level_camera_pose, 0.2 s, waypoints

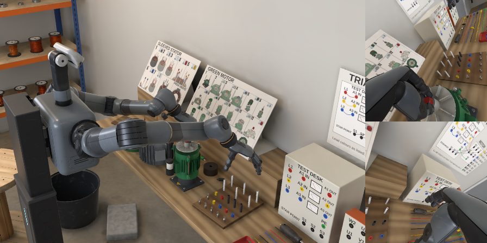R 229 998 1454, -1 100 0, 100 1 6, 96, tips 17 -13 122, 29 106 123, 6 107 125, -18 107 121. L 28 1057 1765, 0 100 0, -100 0 3, 10, tips 15 -28 123, 24 -54 125, 6 -56 125, -13 -40 64. Base. Camera 1292, 0 48 88, 100 0 0
R557750613499600500600501506096t500500500i500500500m500500500r500500500 L507764691500600500400500503010t500500500i500500500m500500500r500500500 B500500500

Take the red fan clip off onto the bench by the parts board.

R557749613500600500600500507096 L507763691500600500400500503000t505467487i498519492m500518490r500500495
